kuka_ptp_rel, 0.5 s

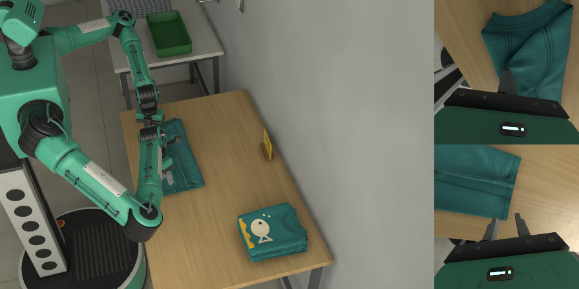R joints 55 46 -82 127 50 -94 54, 436 -187 80, 16 -10 -98, 40 -90 16, 38. L joints 78 36 -111 118 67 -71 -28, 433 124 40, 0 0 -100, 91 -42 0, 0. Torso joints 677. Base. Camera 319 -1431 1438, 18 70 -69, 96 -27 -3

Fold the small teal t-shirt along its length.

R: PTP_REL {A1 -2.48, A2 0.02, A3 4.43, A4 -1.66, A5 7.62, A6 0.81, A7 15.23}
L: PTP_REL {A1 -1.44, A2 -0.45, A3 -0.60, A4 -1.30, A5 -1.46, A6 0.97, A7 -0.06}
SET_torso({t1 -0.8})
